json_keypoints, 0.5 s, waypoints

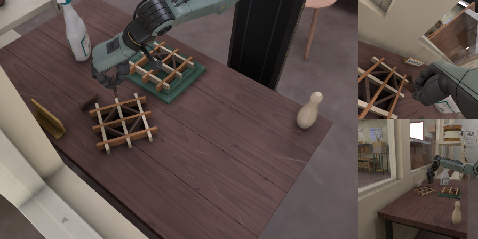R 584 -210 109, -12 -19 -97, 67 -74 6, 3, tips 19 46 148, 30 67 150, 9 68 149, -14 51 68. Base. Camera 1016 297 777, -50 -33 -80, -53 85 -2
{"arm": {"points": [598.3, -186.8, 226.3, 576.0, -201.7, 108.7, 591.1, -218.4, 110.2], "thumb": [19.5, 46.1, 148.5], "index": [30.2, 67.0, 150.1], "middle": [9.2, 68.5, 149.3], "ring": [-13.8, 51.3, 67.7]}, "base": [0.0, 0.0, 0.000]}

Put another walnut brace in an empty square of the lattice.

{"arm": {"points": [461.0, -196.9, 216.3, 437.4, -211.0, 99.1, 449.6, -226.8, 100.2], "thumb": [23.3, 78.6, 133.3], "index": [27.0, 49.7, 143.0], "middle": [7.3, 53.9, 141.8], "ring": [-13.7, 50.6, 68.0]}, "base": [-0.2, 0.0, 0.000]}
